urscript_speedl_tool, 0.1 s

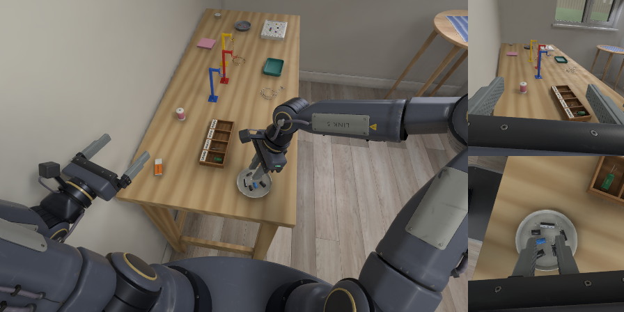R 62 605 368, -31 95 -7, -25 -1 97, 24. L -261 464 346, 44 7 90, 90 -1 -44, 110. Camera 681, 0 82 57, 100 0 0

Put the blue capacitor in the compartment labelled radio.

speedl(in_tool([-0.015, -0.017, 0.054, 0.12, -0.01, -0.15]), a=5) # right
rq_move(199) # right
speedl(in_tool([0.000, 0.000, 0.000, 0.00, 0.00, 0.00]), a=5) # left
rq_move(0) # left
